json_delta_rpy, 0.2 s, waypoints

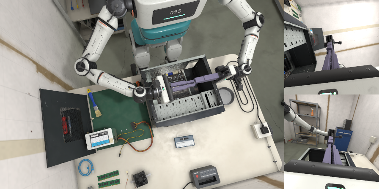R 443 21 1038, 0 99 -14, 100 0 0, 6. L 435 47 1043, 0 -99 14, 0 14 99, 2. Base. Camera 609 -259 1802, -22 5 -97, 24 97 -1

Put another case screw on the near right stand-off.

{"right": {"position": {"x": -1.0, "y": 0.0, "z": 0.2}, "rotation": {"roll": 0.0, "pitch": 0.1, "yaw": 0.3}, "grip": 0.00}, "left": {"position": {"x": 0.5, "y": 0.0, "z": 0.0}, "rotation": {"roll": 0.0, "pitch": 0.0, "yaw": 0.2}, "grip": 0.10}}
